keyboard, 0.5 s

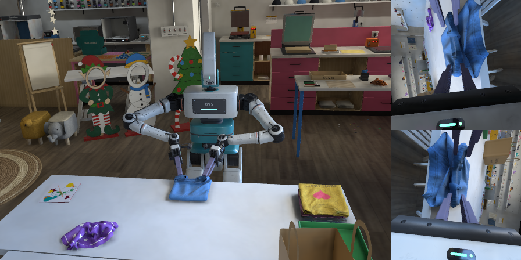R -120 914 1737, 15 45 -88, -8 -88 -46, 26. L 15 914 1715, -43 45 -79, 7 88 46, 26. Base. Camera 1725, -1 35 94, 100 4 0

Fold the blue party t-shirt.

R> d4 r10 w30 k2 L> d6 r10 w30 k2
